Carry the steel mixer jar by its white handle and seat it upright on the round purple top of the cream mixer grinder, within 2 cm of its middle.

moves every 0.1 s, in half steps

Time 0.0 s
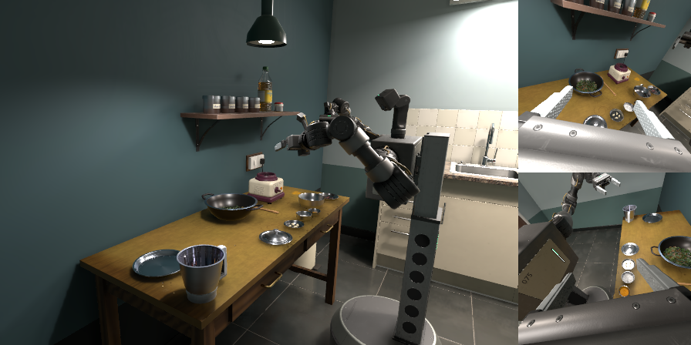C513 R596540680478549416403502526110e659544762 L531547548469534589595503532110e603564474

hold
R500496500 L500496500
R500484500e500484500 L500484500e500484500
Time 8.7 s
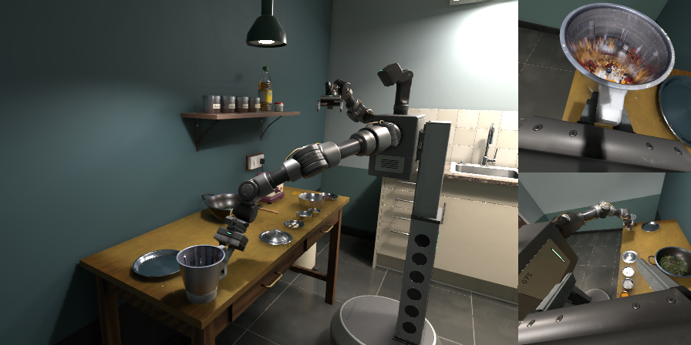C513 R596513680478549416403502526110e659517762 L466639487458571443419500559023e546553519

hold
hold
hold
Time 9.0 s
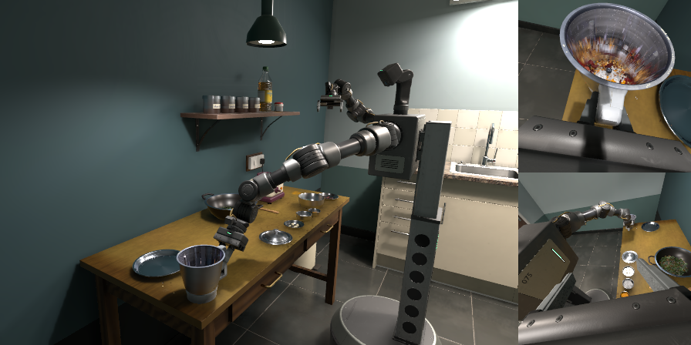C513 R596513680478549416403502526110e659517762 L466639487458571443419500559023e546553519

L500486500
L500468500
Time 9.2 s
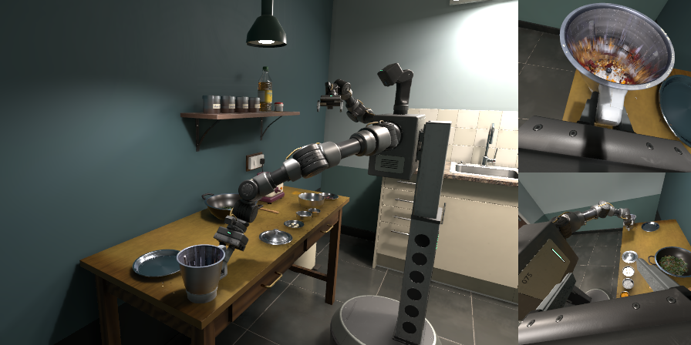C513 R596513680478549416403502526110e659517762 L467639487459571443419500559023e546553519

L500440500
L500418500
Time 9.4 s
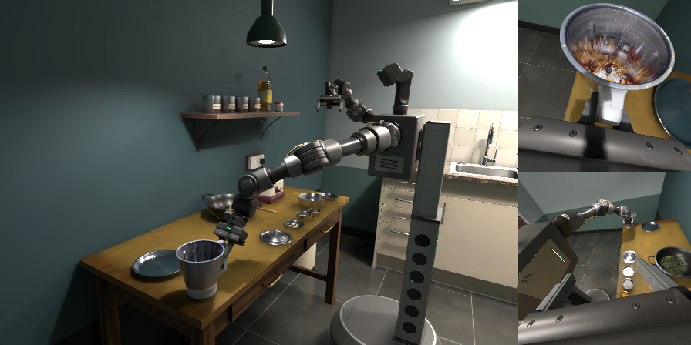C513 R595513680479549416403502526110e659517762 L466635487459572444419501559023e547550517

L503400503
L504394505
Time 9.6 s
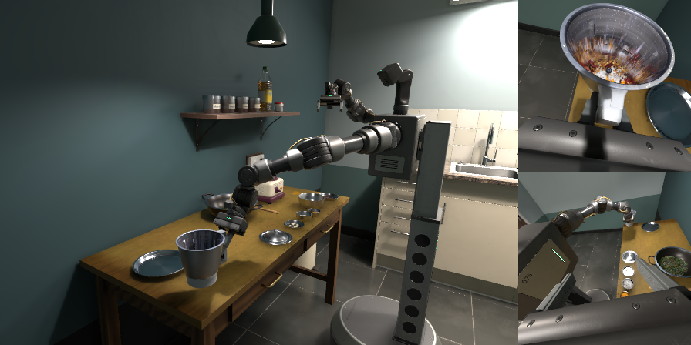C513 R596513680479549416403502526110e659517762 L467623487459572443419500559023e548545513

L505398512498502501500
L505408519498504501500e516458479
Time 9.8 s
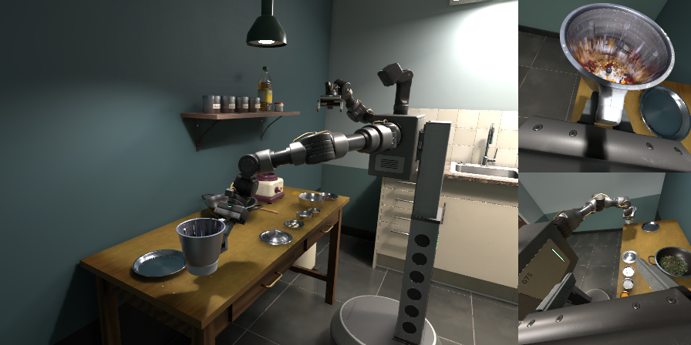C513 R596513680478549416403502526110e659517762 L467614488459572444420500559023e550541510

L507424523497506503500
L507444523
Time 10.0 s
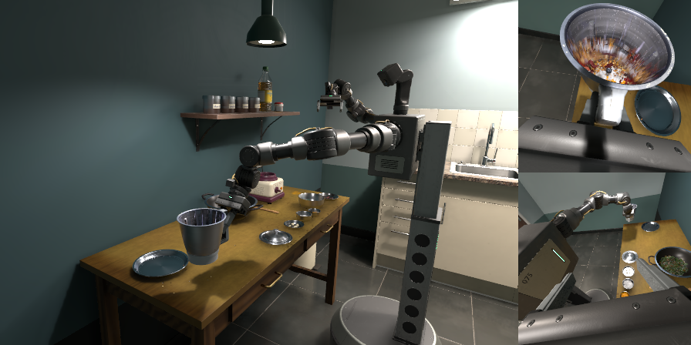C513 R596513680479549416403502526110e659517762 L468607490457571444421500561023e552537508

L506468516
L502486509498502501500
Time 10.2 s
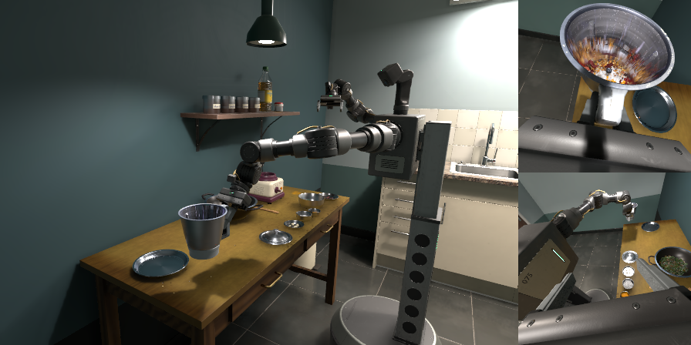C513 R596513680478549416403502526110e659517762 L468605492457571445421500561023e552536507

hold
hold
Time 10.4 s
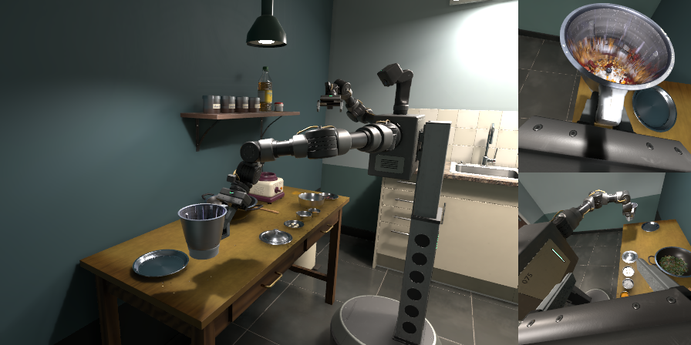C513 R596513680479549416403502526110e659517762 L468605492457572445421500562023e552536507

hold
L501494502497500503500
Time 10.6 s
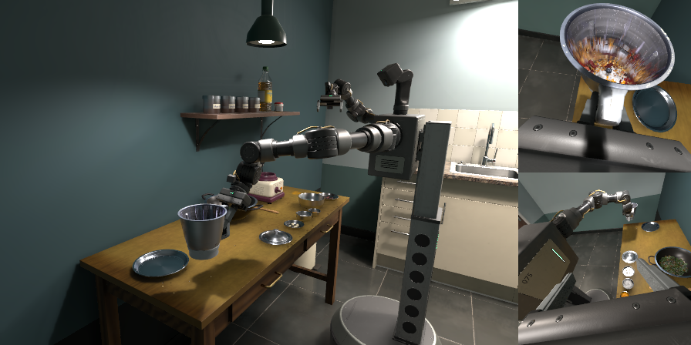C513 R596513680479549416403502526110e659517762 L468605492457572445421500562023e552536507

R505500503 L502494506
R515500511 L509490526497504503500
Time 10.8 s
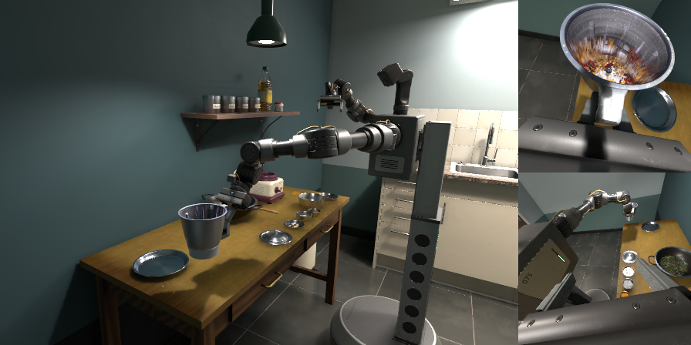C513 R596513680478549416403502526110e659517762 L468605492457571445421500562023e552536507

R527500522 L517486551497512503500
R544498536 L528478583498518504500
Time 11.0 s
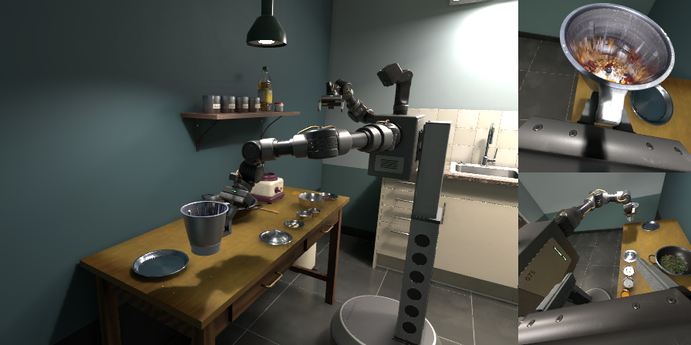C513 R598513681479549416403502526110e661517763 L469604496455571446423500564023e553536506

R556498544 L535474604498522504500
R550500541 L538470617498524501500
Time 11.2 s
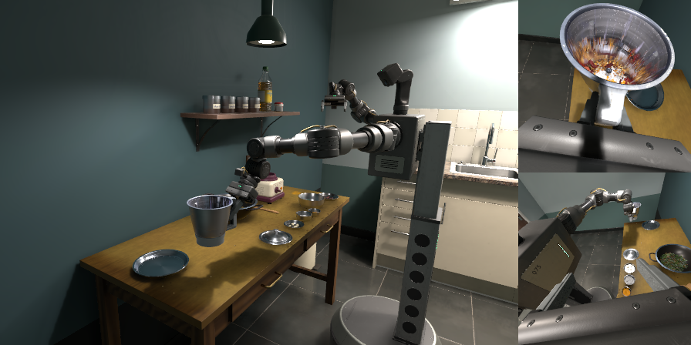C513 R604513687478549416403502526110e667518765 L474602509449570450430500571023e553535506

R537500532 L538474617498526501500
R517500517 L535476619498526501500e484482524
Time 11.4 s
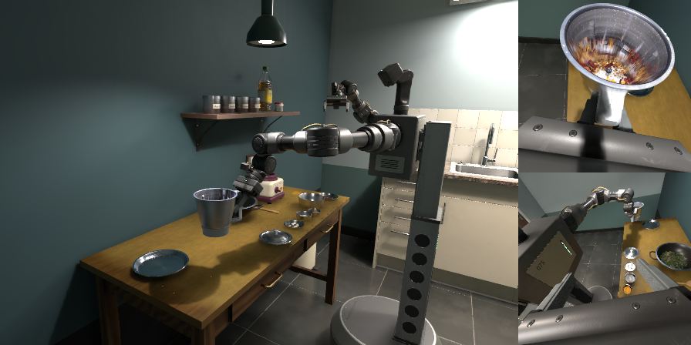C513 R607513690478549416403502526110e671519766 L477599520445570455436500577023e553535507

L535478617498526501500e477460535
L535476617498526501500e470438549
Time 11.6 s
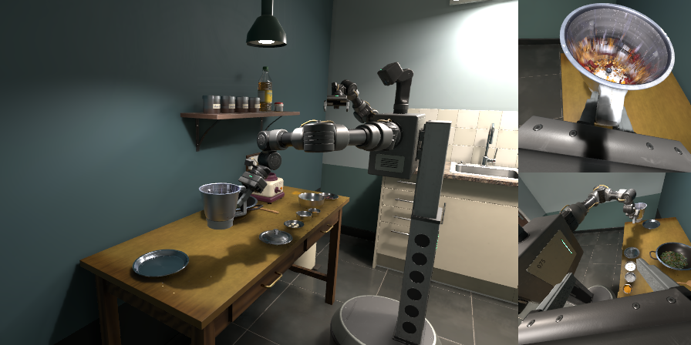C513 R607513690478549416403502526110e672518767 L480597532441570460443500582023e550531510

R503502500 L540474618498526501500e470430557
L541470620497526503500e469428565
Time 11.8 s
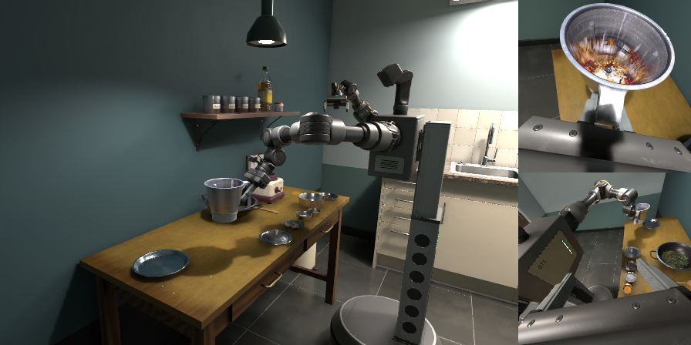C513 R607513690479549416403502526110e672519767 L484595543438570465451500587023e548525515

L539472621497526503500e468432574
L538478620498526501500e469448581
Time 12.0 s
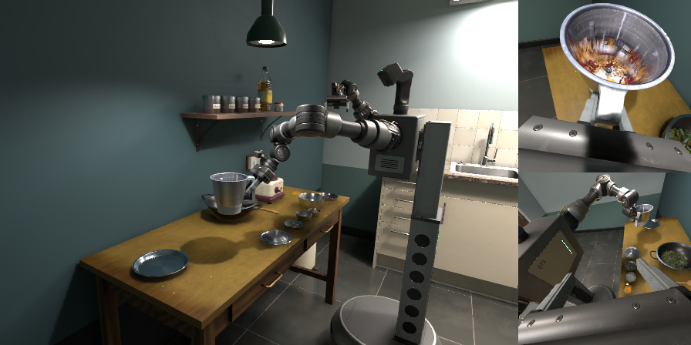C513 R607513690479549416403502526110e672519767 L487594552436570469457500590023e544519522

L535480622500526503500e471446590
L535484625500526503500e474442600
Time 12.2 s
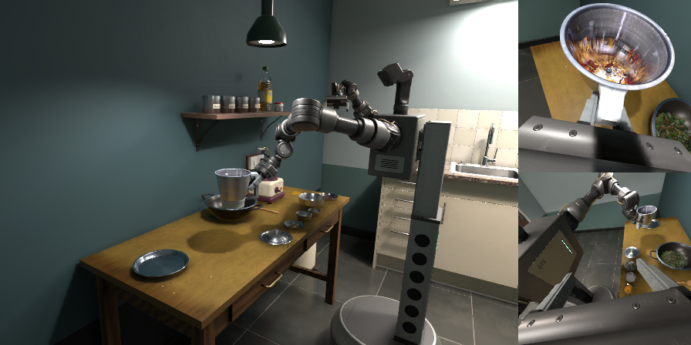C513 R607513690479549416403502526110e672519767 L491592564433570475465500594023e541514530

L535484625500526503500e481440608
L533484626498528501500e487448608
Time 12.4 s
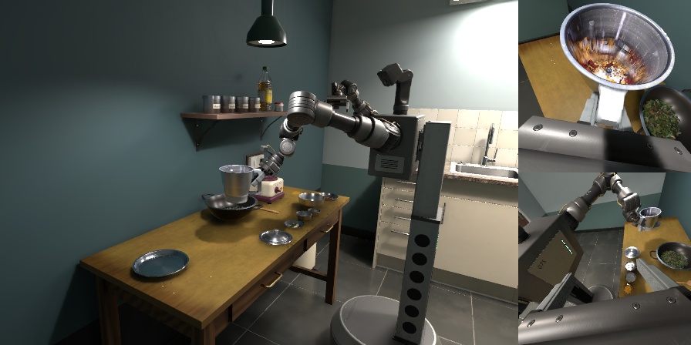C513 R607513690479549416403502526110e672519767 L495591580431570483476500597023e539508540

L532488625497528503500e490458606
L530490626498528504500e491474601
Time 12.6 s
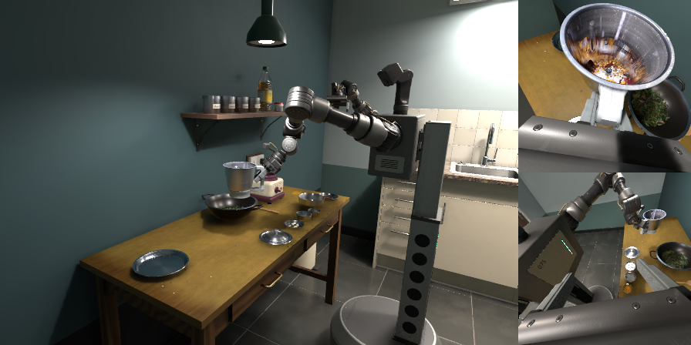C513 R607513690478549416403502526110e672519767 L497590592429570489486501599023e538504551

L530494626500526503500e493486597
L529496625500526503500e495492588
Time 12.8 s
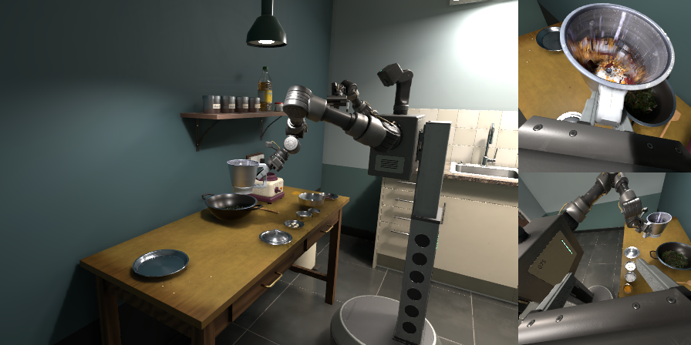C513 R607513690479549416403502526110e672519767 L500590601429570494493500600023e538503561

L528496623500528503500e501494585
L530496626500528503500e504494583
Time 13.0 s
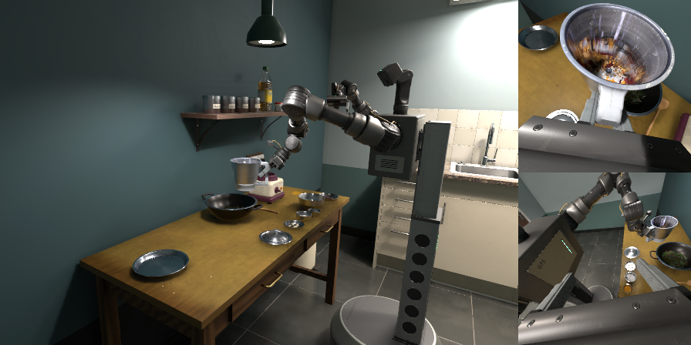C513 R607513690479549416403502526110e672519767 L503590617429570503505501600023e537502569

L529494625500526503500e507496580
L530494626500526503500e508504577
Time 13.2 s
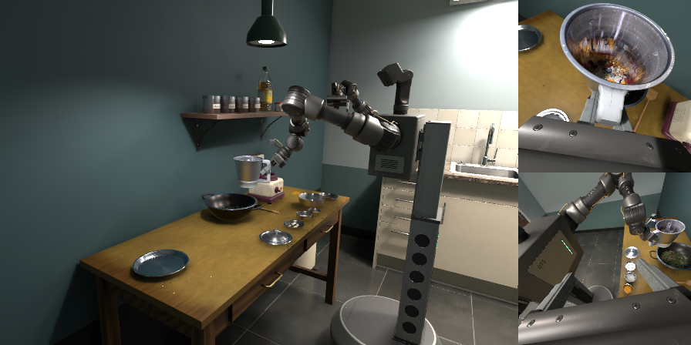C513 R607513690478549416403502526110e672519767 L506589629429570509514501599023e538502577

L529496625501528504500e511504572
L529496625503528503500e511508566
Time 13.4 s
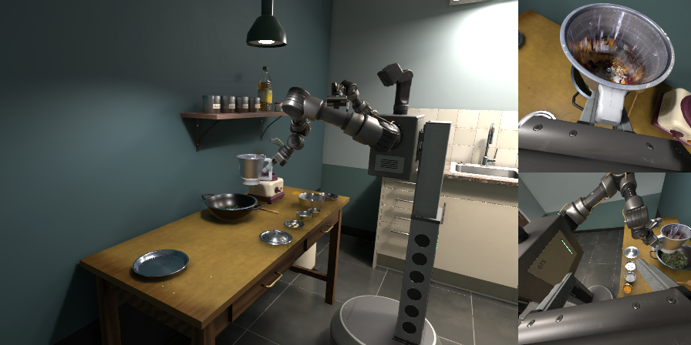C513 R607513690478549416403502526110e672519767 L509590642431570516523501597023e539503585

L529494625503528503500e509516560
L530494626501528502500e512516561
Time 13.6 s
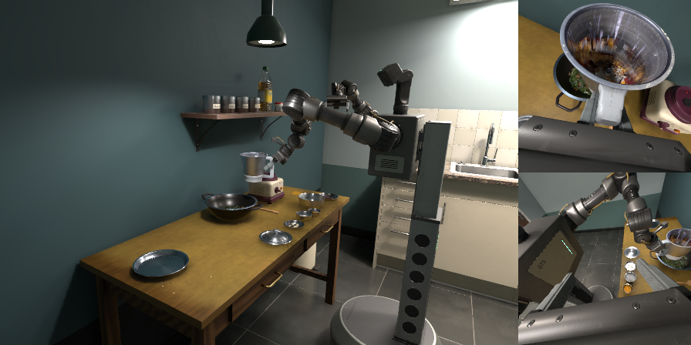C513 R607513690478549416403502526110e672519767 L511590654433570523533501595023e540504591

L532496625500528503500e515514561
L531496623501526504500e519514563
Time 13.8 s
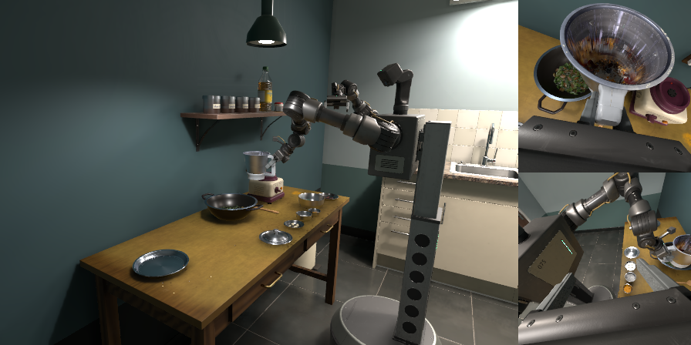C513 R607513690478549416403502526110e672519767 L514590666435571529542501591023e541506597

L531494623503526503500e520514561
L529494625503528503500e522516560
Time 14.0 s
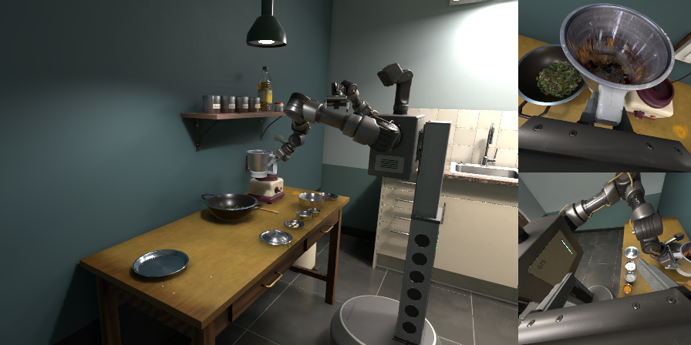C513 R607513690478549416403502526110e672519767 L517590679438571535550501587023e543508603

L530494626503528503500e525516560
L529496625503528503500e529518562
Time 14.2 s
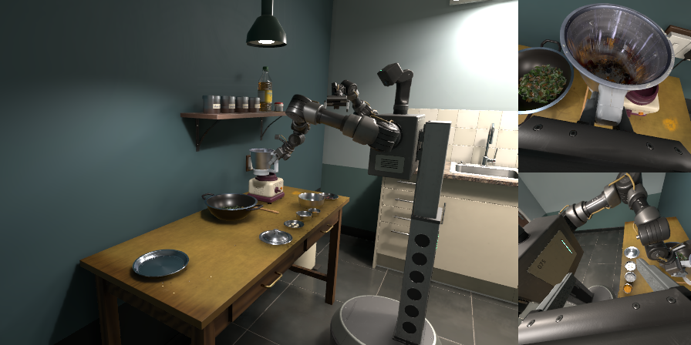C513 R607513690478549416403502526110e672519767 L519590688441571539556501583023e546510609

L528498623503526503500e533520564
L524500618503526503500e533524561
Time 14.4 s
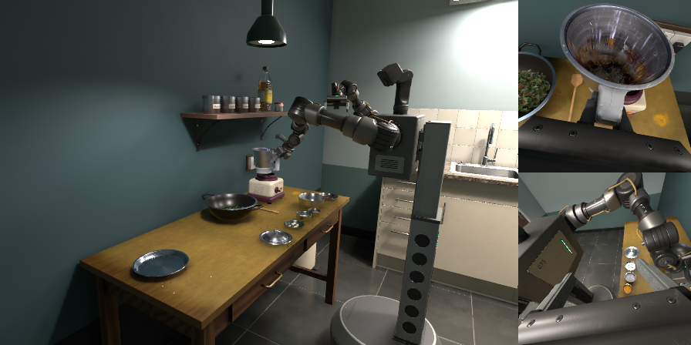C513 R607513690478549416403502526110e672519767 L523590704446571546565501576023e549512616

L521504605503524503500e531528555
L514504582503518503500e525526542
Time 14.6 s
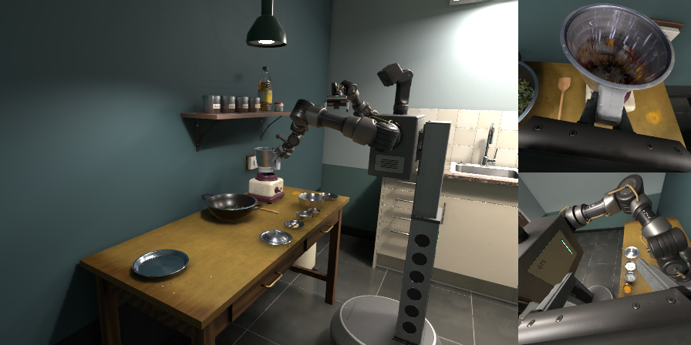C513 R607513690478549416403502526110e672519767 L525591712449571549570501571023e552515622

L508502556503512503500e520518530
L503498529e512508514
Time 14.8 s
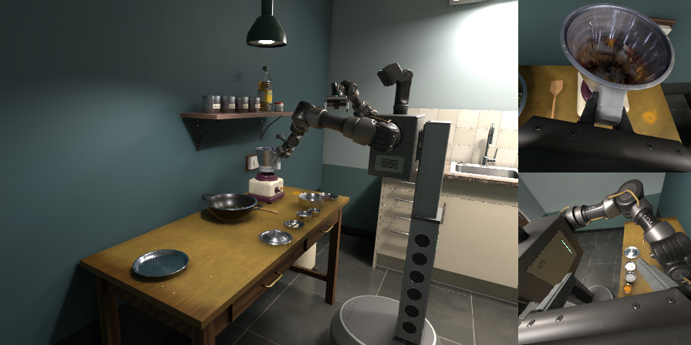C513 R607513690478549416403502526110e672519767 L526592719452571552574501567023e555517626

L499494508503502503500e501504502
Le496500495
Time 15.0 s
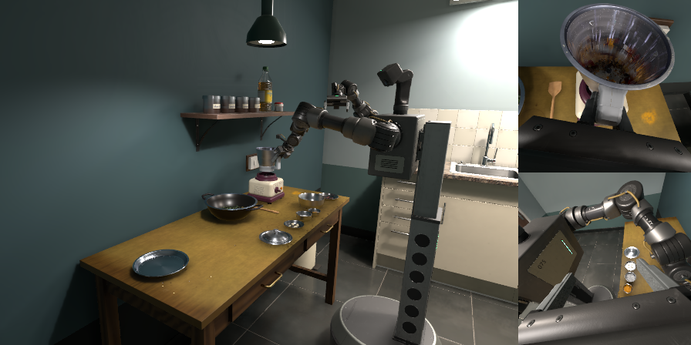C513 R607513690478549416403502526110e672519767 L526592720452571552574501567023e555518627

L497494497504500502500
hold
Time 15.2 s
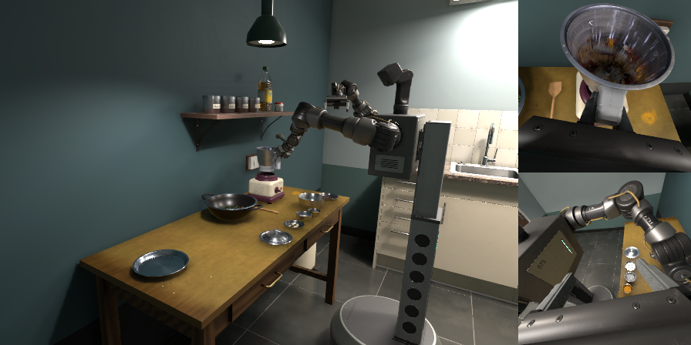C513 R607513690478549416403502526110e672519767 L526592719452570553574501567023e555518626

L500496500504500502500
L502496499
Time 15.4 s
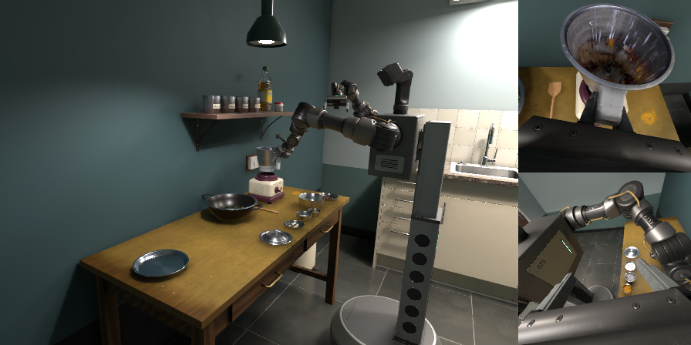C513 R607513690478549416403502526110e672519767 L526592720452570553574500567023e555518626

L502496499
hold
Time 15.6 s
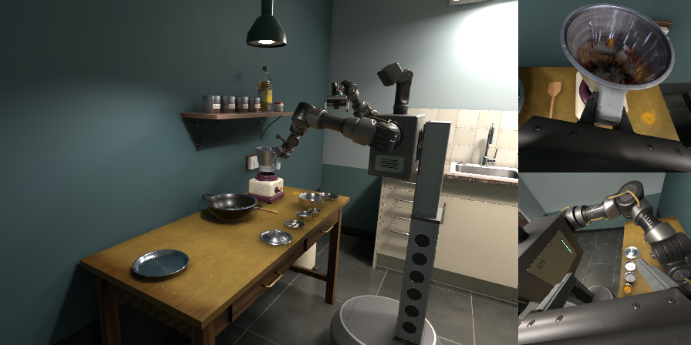C513 R607513690478549416403502526110e672519767 L526592720452570553574500567023e554518626

hold
R503498497
L502494499
L502494499504500502500
hold
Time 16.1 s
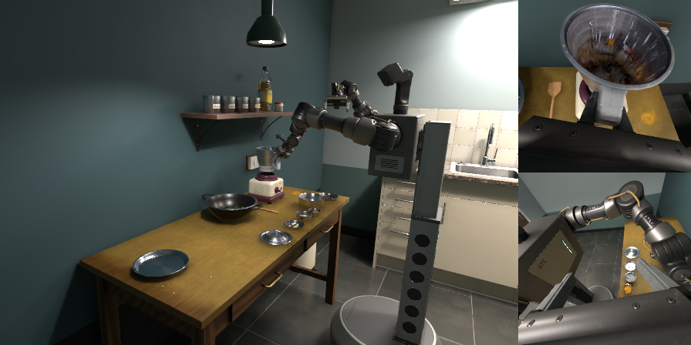C513 R607513690478549416403502526110e672519767 L526592720452570553574500567023e554518626

hold
L500508497501500502500e504500507
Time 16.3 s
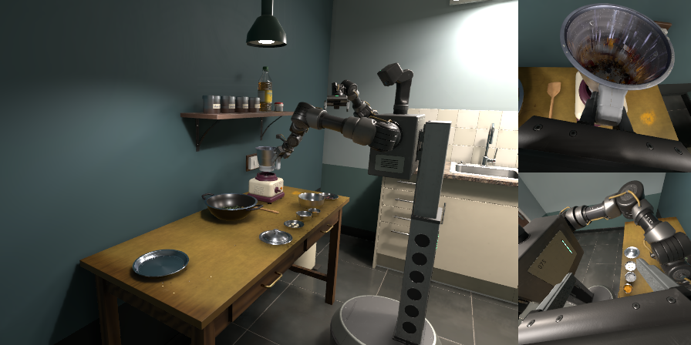C513 R607513690478549416403502526110e672519767 L526592720452569554574499567023e554518625

L500520497498500501500e504508507
L500526497e501516507
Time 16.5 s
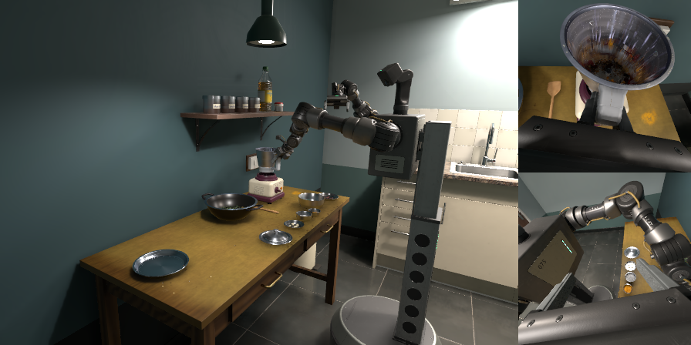C513 R607513690478549416403502526110e672519767 L525594719452570553574500567023e555518626

L500524500e499520508
L502524499
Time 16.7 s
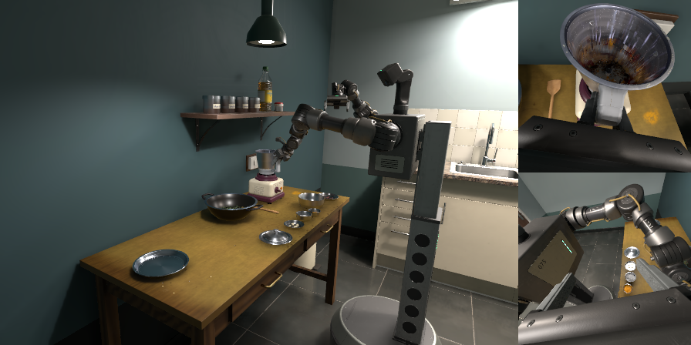C513 R607513690478549416403502526110e672519767 L525597719452571552574500567023e555520627

L502522499
L500520497
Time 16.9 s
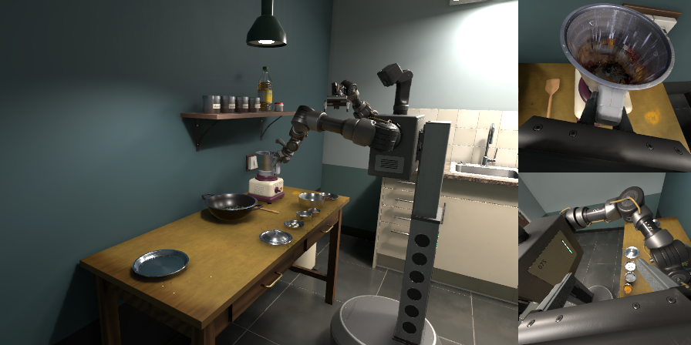C513 R607513690478549416403502526110e672519767 L525599719452570553574500567023e555522627

L502518499
hold
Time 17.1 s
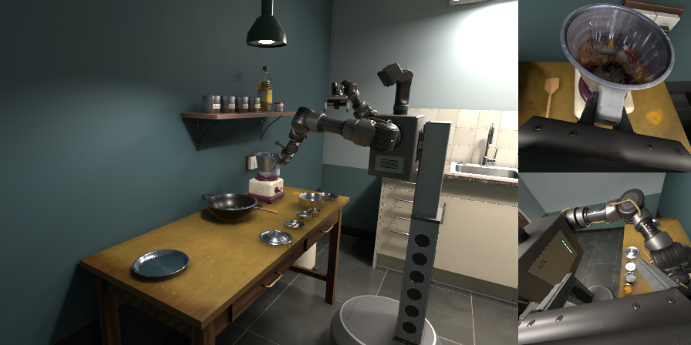C513 R607513690478549416403502526110e672519767 L525602719452570553574500567023e554524627

L502502499
hold
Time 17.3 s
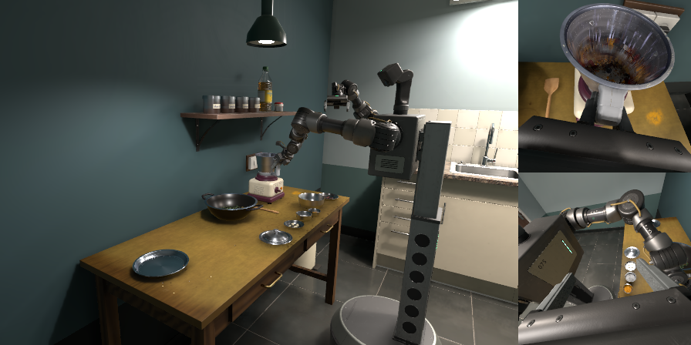C513 R608513690478549416403502526110e672519767 L525602719452570553574500567024e554524627

hold
hold
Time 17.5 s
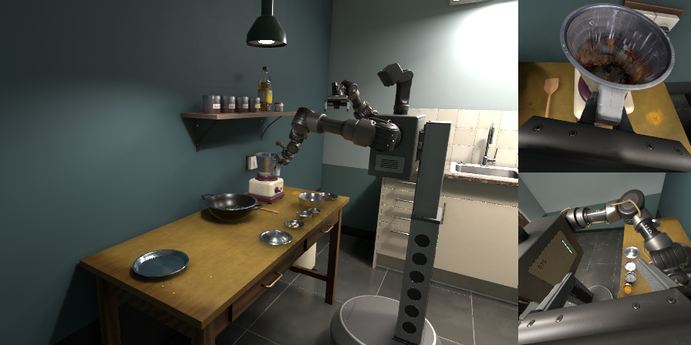C513 R608513690478549416403502526110e672519767 L525602719452569553574500567023e554524627

L500504500497500497527
hold
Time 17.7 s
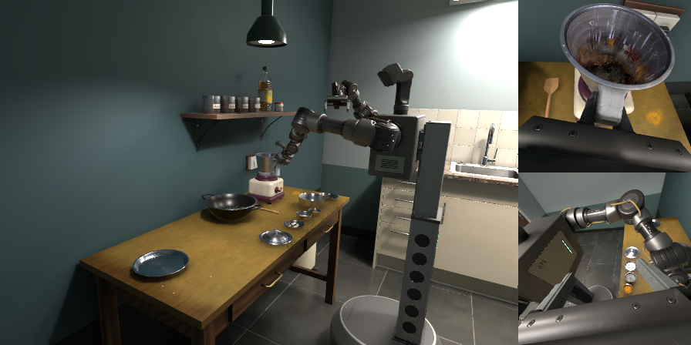C513 R608513690478549416403502526110e672519767 L525602719452570553574500567023e554524627

hold
hold
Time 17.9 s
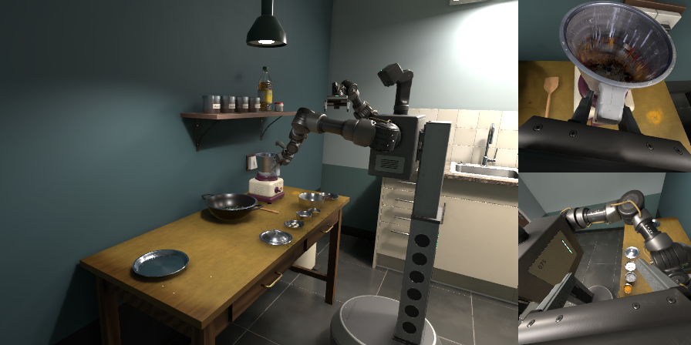C513 R608513690478549416403502526110e672519767 L526602719453571552574500567039e554524628

hold
hold
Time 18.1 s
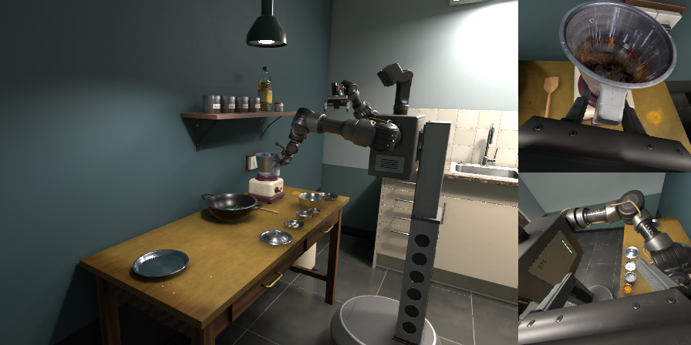C513 R608513690478549416403502526110e672519767 L525603719453571552574500567050e554524628

L505490493
L513478484
